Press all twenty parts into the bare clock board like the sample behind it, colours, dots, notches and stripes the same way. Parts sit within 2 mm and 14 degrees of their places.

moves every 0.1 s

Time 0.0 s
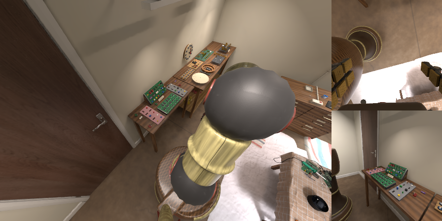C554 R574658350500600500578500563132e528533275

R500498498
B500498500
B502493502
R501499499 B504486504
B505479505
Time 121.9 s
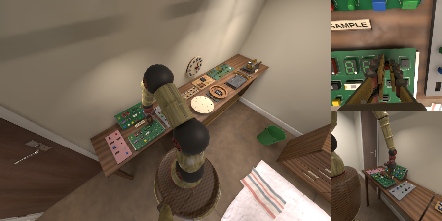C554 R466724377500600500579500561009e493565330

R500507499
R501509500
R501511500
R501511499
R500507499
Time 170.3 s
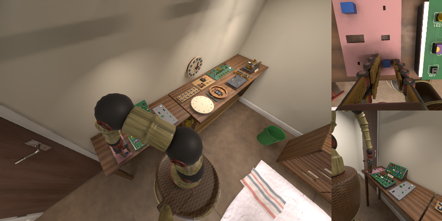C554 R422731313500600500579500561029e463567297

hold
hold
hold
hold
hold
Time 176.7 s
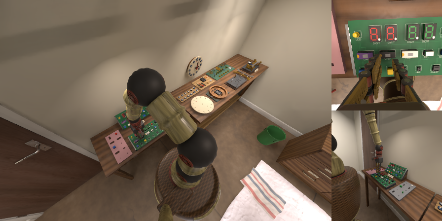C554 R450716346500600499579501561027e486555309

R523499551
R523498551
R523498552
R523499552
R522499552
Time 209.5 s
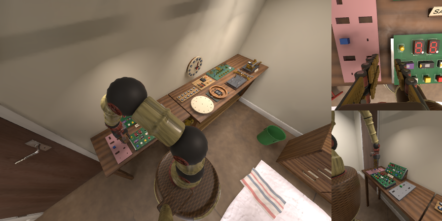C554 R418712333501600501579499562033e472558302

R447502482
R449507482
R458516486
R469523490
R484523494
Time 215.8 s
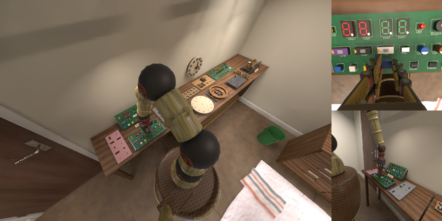C554 R466717350499600499579501562020e494554313

R550504517
R542507515
R528511510
R514512506
R504508502
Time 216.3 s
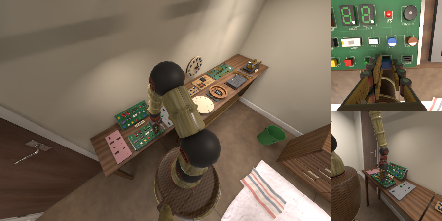C554 R481721356499600500579501561020e501556319

R501503499
hold
hold
R501498500
hold
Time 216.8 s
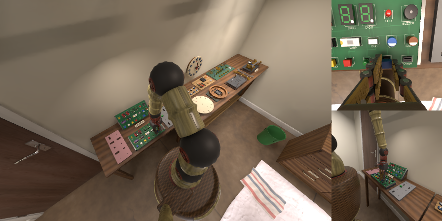C554 R481722356500600500579500562020e501557320

R501500500
R501501499
R501502499
R500502499
R500504499
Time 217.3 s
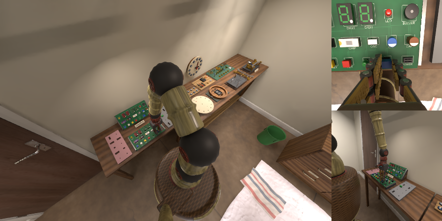C554 R481723356500600500579500562020e500558320

R501506499
R501509500
R501512500
R501513500
hold
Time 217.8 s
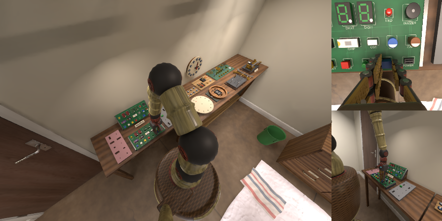C554 R481725357500600500579500561020e499559323

R501507500
R501504500
R501501500
R501500500
R501499500
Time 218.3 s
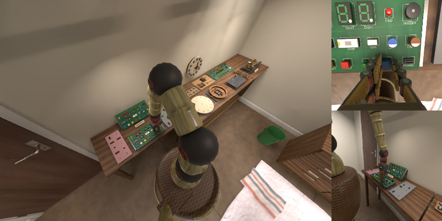C554 R481725356500600500579500562020e499559322

hold
hold
R501499500500500500510
R501499500500500500507
hold
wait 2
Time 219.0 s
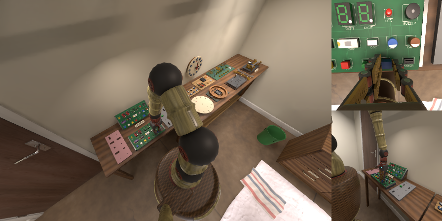C554 R481725356500600500579500562027e500559322

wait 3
R501499499
hold
hold
R500499499
hold
hold
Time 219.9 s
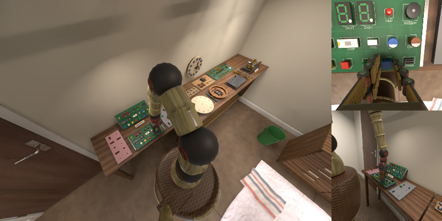C554 R481725355500600500579500562027e499559322

R501499499
R501497499
R501491499
R501483501
R502479506
R504478513500500500509
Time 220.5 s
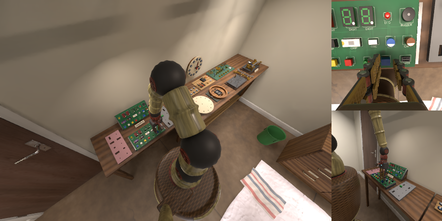C554 R482719357500600500579500562027e502555319

R507483526
R509488538
R511494546
R512497548
R512498549
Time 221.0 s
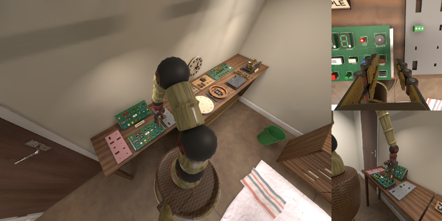C554 R486715378500600499579501562036e506556325

R511499548
R510502545
R509507539
R508512531
R506516522
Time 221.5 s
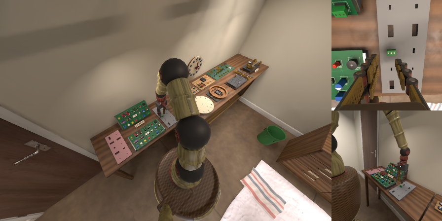C554 R491719399500600499579501562036e508565338

R503516513
R501513505
R500507500
hold
hold
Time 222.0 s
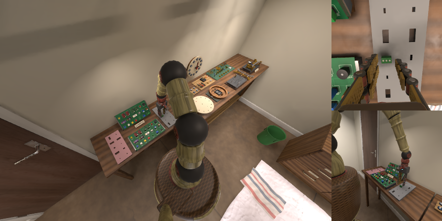C554 R492724402500600500579500562036e507570343

hold
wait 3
R499498498
hold
hold
hold
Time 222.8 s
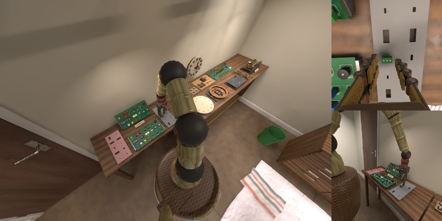C554 R491724402500600500579500562036e507569343

R500502499
R500506499
R500509499
R500510499
R500509499
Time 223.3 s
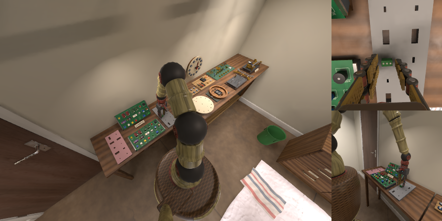C554 R491729402500600499579500562036e507572345

R500506498
R500503498
R500501499
hold
R500498499
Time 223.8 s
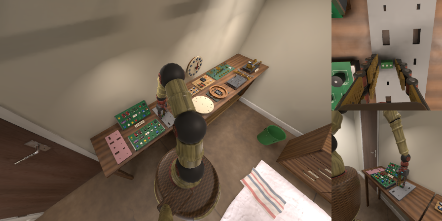C554 R491731402500600500579500562036e506574346

R500498498501500500479
hold
R500498499500500500500
hold
hold
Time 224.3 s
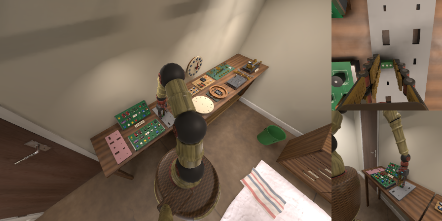C554 R491731402500600500579500562029e506574346

hold
hold
hold
hold
hold
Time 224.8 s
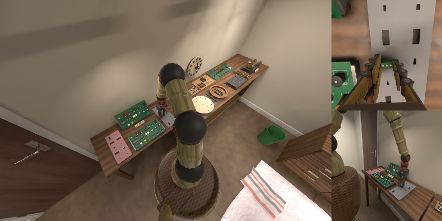C554 R491731402500600500579500562023e506574346

hold
hold
R500493498
R500488498
R500480497
R500475494
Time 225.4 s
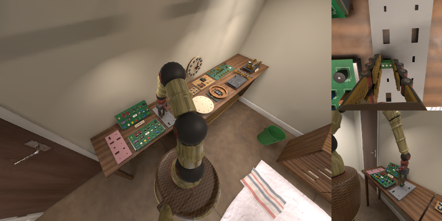C554 R491727401500600500579500562023e507571344

R500473488
R500476480
R499480473
R499485467
R499490460
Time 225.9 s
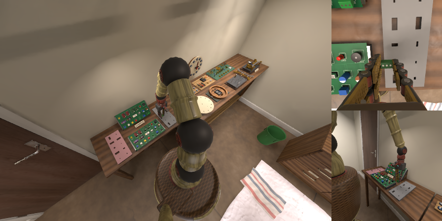C554 R491716391500600501579500562023e508560333

R500494454
R500499451
R500503452
R500508460
R500512469
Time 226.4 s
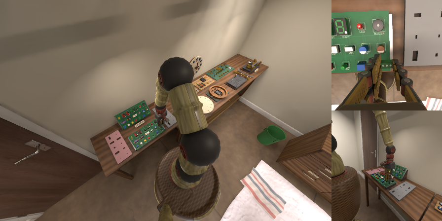C554 R491716370500600501579499562023e507555322

R500514483
R500514492
R500508498
hold
hold
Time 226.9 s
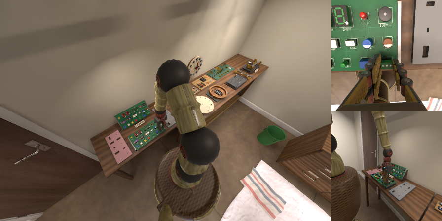C554 R490722363500600500579500562023e506557323

hold
hold
hold
R501499500
hold
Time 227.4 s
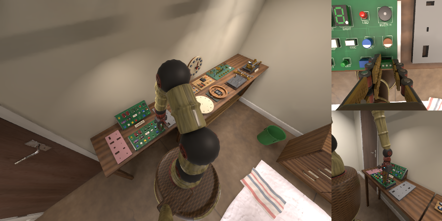C554 R491722363500600500579500562023e506557324

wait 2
R500500499
R500502499
R500503499
R501503500
R501505500
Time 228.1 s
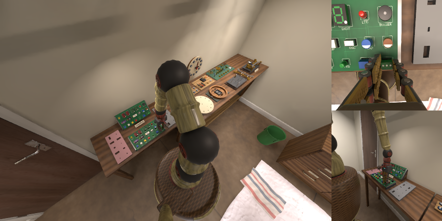C554 R491724363500600500579500562023e506558325

R501508500
R500510499
R500511499
R500510499
R500509499
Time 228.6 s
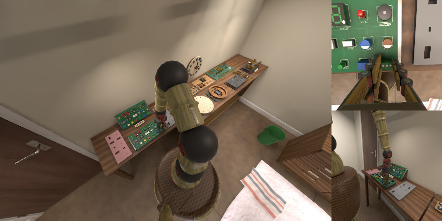C554 R490725364500600500579500562023e504560327

R500506499
R500503499
R500501499
R500500499
hold
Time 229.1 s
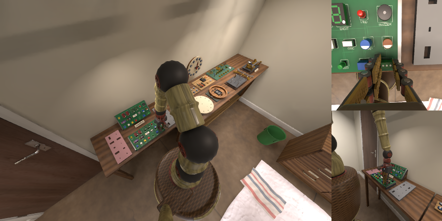C554 R490725363500600500579500562023e505559326

hold
R501498499
hold
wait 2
R500498499500500500510
R500498499500500500507
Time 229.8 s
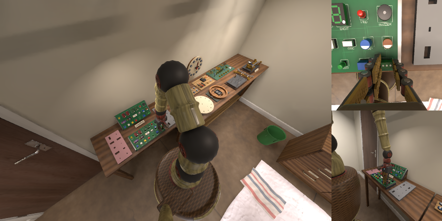C554 R491725363500600500579500562023e505559325

hold
hold
hold
hold
R501499499
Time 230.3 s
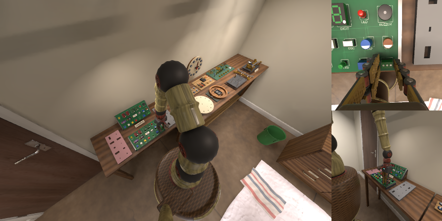C554 R491725363500600500579500562030e505559325

hold
hold
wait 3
R500490500
R500480500
R502468500
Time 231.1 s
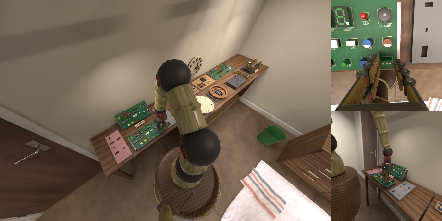C554 R491720363500600500579500562030e506557322

R504462499500500500515
R507460502
R511463502
R516468504
R520473504
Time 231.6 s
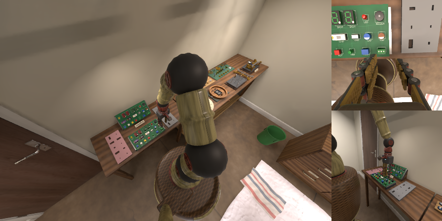C554 R495703365500600501579500562041e513546310

R524479506
R529485507
R536491508
R541496509
R541498509
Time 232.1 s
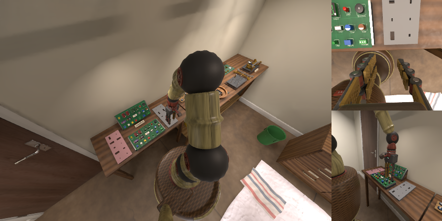C554 R513696369499600500579501562045e521543307

R537499509
R529499506
R520499504
R509499502
R502499500
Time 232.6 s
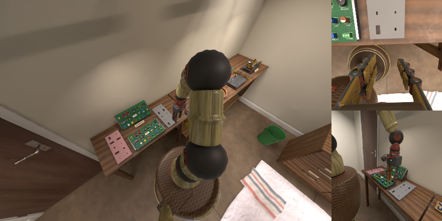C554 R524696372499600500579501562045e525544309

hold
hold
hold
hold
hold
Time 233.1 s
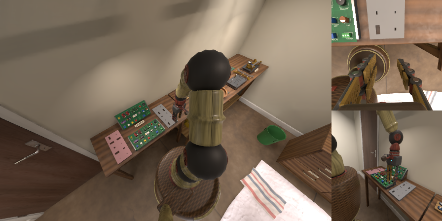C554 R524696372500600500579500562045e525543309

R500498498
hold
hold
hold
hold
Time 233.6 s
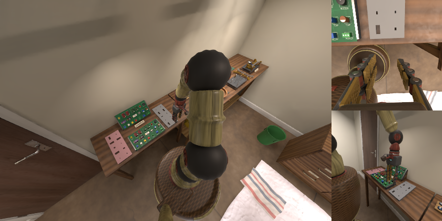C554 R524696372500600500579500562045e525543309

done
